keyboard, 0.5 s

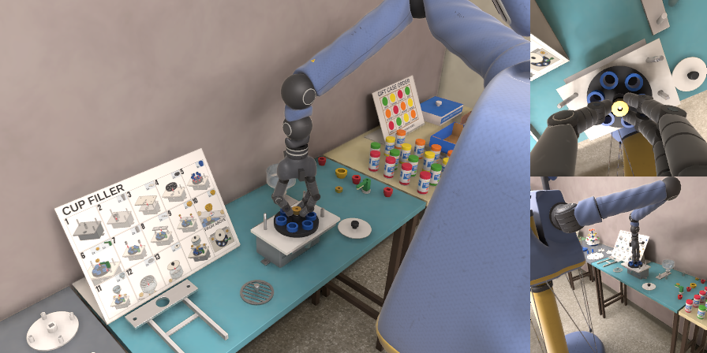R 78 798 1138, 0 100 -1, 97 0 25, 14, tips 0 -20 176, 15 17 177, -15 17 178. Base. Camera 961, -1 52 86, 100 1 0

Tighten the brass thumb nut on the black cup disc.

> w1 e51 x14
